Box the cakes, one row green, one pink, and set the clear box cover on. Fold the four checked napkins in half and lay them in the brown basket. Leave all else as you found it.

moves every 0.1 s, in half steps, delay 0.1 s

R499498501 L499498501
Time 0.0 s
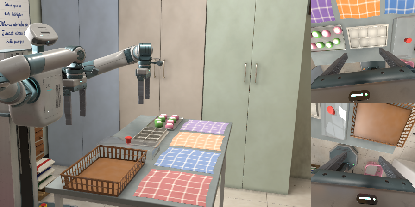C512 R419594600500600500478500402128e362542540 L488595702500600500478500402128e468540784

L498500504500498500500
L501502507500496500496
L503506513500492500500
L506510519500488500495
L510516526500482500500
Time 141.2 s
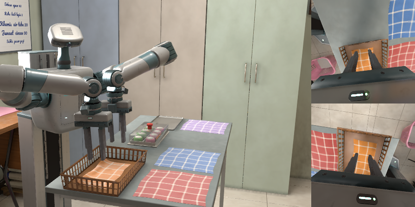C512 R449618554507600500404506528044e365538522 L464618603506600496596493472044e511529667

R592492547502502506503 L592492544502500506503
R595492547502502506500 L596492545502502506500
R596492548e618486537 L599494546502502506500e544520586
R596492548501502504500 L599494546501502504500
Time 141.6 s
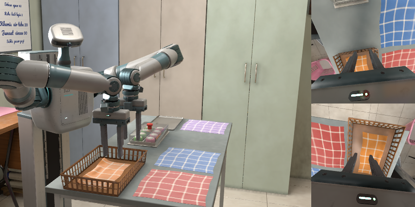C512 R463618560503600501404503529047e383535526 L478617610502600498596497471047e520532680

R593494548500502503503 L596494545501502504503
R589496546 L592494544
R587496543 L588496542
R584498540500500500500 L585498539
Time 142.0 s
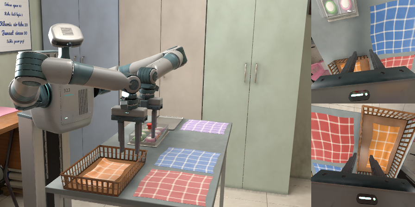C512 R478617567501600501405500530050e399533532 L494617617500600498595500470050e526535694

R581500540e582504545 L583500539
R582504542 L587506541500502500500
R587510543500502500500 L591510542
R591514545 L595514544
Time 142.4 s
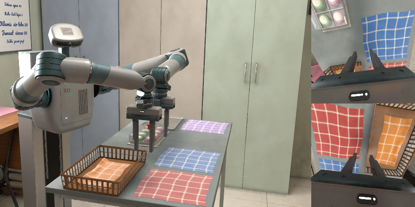C512 R492617574500600502405500530050e413533539 L507617623499600498595500469050e529538704

R595518547 L598518544e514524555
R595520547500502497500 L599520546501502499500
R594522545 L596522545
R591524542 L594524542
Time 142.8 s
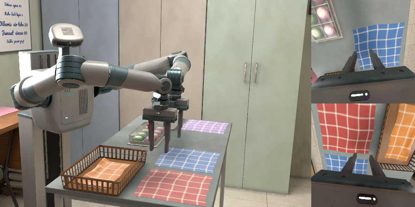C512 R507620581500600502405499531050e427537548 L523620629499600498595501468050e532542714

R588526542500502497500 L591526542
R581528540 L583528539499502499500
R573530537 L576528534
R562530531499502499500 L566528529
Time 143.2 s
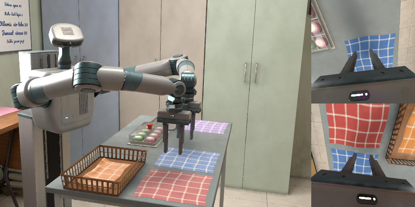C512 R521625587500600502405499532050e439543558 L538625636499600498595501468050e533547721

R552530526 L554528524
R539528519 L540528518
R526528511 L528528513
R514528506 L515528508
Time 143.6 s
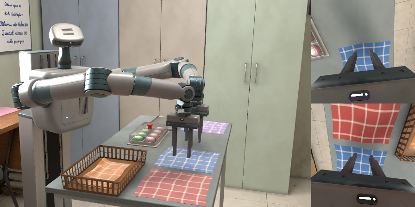C512 R530630592500600502406499533050e447549567 L547630640499600498594500467050e534551725

R504530502 L505530503
R500532500 L500530500e502510490
R499532501e507518505 L497532500e501510492
R499530501 L497530500e502510490
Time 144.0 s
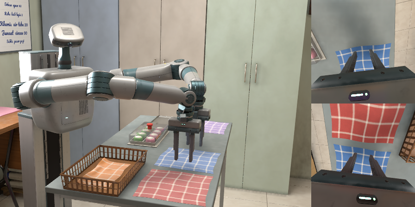C512 R531635592500600502406500533050e449552568 L548635640499600498594500467050e535554725

R499526501 L497526500e503516492
R497522500 L497522500
R497518500 L497518500
R496514498 L497514500
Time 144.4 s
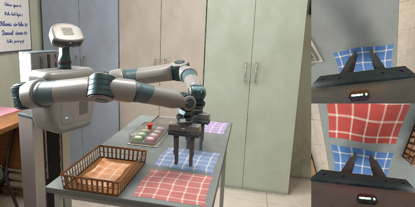C512 R531639592500600502406500533050e450554569 L548639640499600498594500467050e535555724

R496510498 L499510501
R497508500 L499508501
hold
R497502500 L497502500
